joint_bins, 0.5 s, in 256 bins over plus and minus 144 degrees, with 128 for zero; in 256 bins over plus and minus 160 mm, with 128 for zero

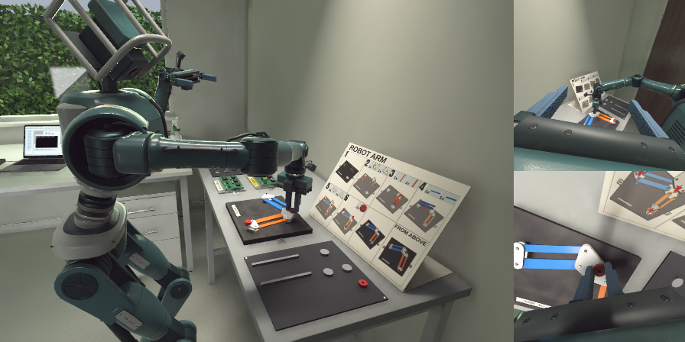R joints 88 15 -102 67 -87 77 16, 552 -69 55, 0 0 -100, 59 -81 0, 20. L joints 6 57 55 132 -56 71 -14, 305 278 453, 59 -81 -7, -81 -58 -12, 110. Torso joints 372. Base. Camera 170 -864 523, 28 89 -36, 96 -29 2

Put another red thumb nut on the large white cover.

128 128 126 128 129 127 181 0 128 127 128 128 128 128 128 255 131 128 128 128
